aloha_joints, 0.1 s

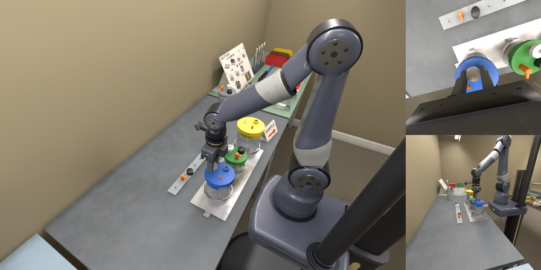R joints -11 15 115 0 50 11, 359 59 1037, 1 0 -100, 1 -100 0, 30. Torso joints 583. Base. Camera 114 561 1636, 39 -67 -63, -86 -52 2
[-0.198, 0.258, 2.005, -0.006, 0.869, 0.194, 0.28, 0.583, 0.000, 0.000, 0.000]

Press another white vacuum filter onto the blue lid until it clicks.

[-0.197, 0.255, 2.005, -0.007, 0.872, 0.194, 0.18, 0.582, 0.000, 0.000, 0.000]
